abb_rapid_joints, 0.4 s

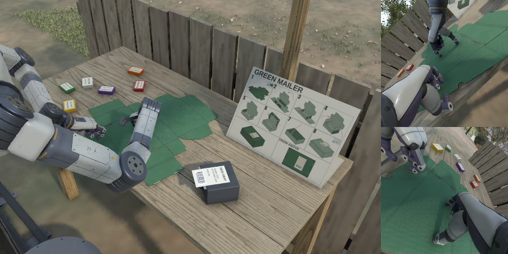R joints 41 16 -59 77 66 -60 -44, 514 33 15, 2 1 -100, 9 100 1, 59, tips 13 -6 123, 12 93 124, 6 44 73, -10 41 65, -21 39 59. L joints 39 43 -101 127 -12 -83 96, 347 107 15, 12 -1 -99, -99 6 -12, 18, tips 17 -24 106, 17 -70 107, 6 -43 75, -10 -40 66, -21 -39 59. Torso joints 768. Base. Camera 28 -958 956, 46 61 -64, 80 -61 -1
T_ROB_R: MoveAbsJ [40.6,15.9,-58.6,77.2,65.8,-60.1,-43.8], vmax, fine, tool0;
T_ROB_R: g_MoveTo 58.8;
T_ROB_R: Set_thumb [13.0,-5.5,123.4];
T_ROB_R: Set_index [12.0,92.9,124.5];
T_ROB_R: Set_middle [6.2,43.7,72.6];
T_ROB_R: Set_ring [-10.2,40.6,64.5];
T_ROB_R: Set_little [-21.4,39.5,58.6];
T_ROB_L: MoveAbsJ [39.0,43.1,-100.5,127.4,-12.2,-83.2,96.3], vmax, fine, tool0;
T_ROB_L: g_MoveTo 18.1;
T_ROB_L: Set_thumb [17.2,-23.7,105.8];
T_ROB_L: Set_index [17.0,-70.2,107.4];
T_ROB_L: Set_middle [6.0,-43.2,74.6];
T_ROB_L: Set_ring [-9.6,-39.8,66.5];
T_ROB_L: Set_little [-21.1,-38.8,59.3];
Set_torso [768.0];
Set_base [0.0,0.0,0.0];

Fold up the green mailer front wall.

T_ROB_R: MoveAbsJ [39.4,15.2,-58.9,73.5,67.0,-58.9,-47.1], vmax, fine, tool0;
T_ROB_R: g_MoveTo 43.6;
T_ROB_R: Set_thumb [15.4,0.2,124.6];
T_ROB_R: Set_index [14.6,92.8,125.2];
T_ROB_R: Set_middle [6.2,43.7,72.0];
T_ROB_R: Set_ring [-10.3,40.6,64.4];
T_ROB_R: Set_little [-21.1,39.5,58.8];
T_ROB_L: MoveAbsJ [38.3,41.8,-100.5,123.7,-12.4,-81.5,97.7], vmax, fine, tool0;
T_ROB_L: g_MoveTo 18.9;
T_ROB_L: Set_thumb [16.8,-22.8,106.4];
T_ROB_L: Set_index [16.8,-69.8,107.5];
T_ROB_L: Set_middle [6.0,-43.3,75.0];
T_ROB_L: Set_ring [-9.6,-39.9,66.6];
T_ROB_L: Set_little [-20.7,-38.9,59.4];
Set_torso [766.0];
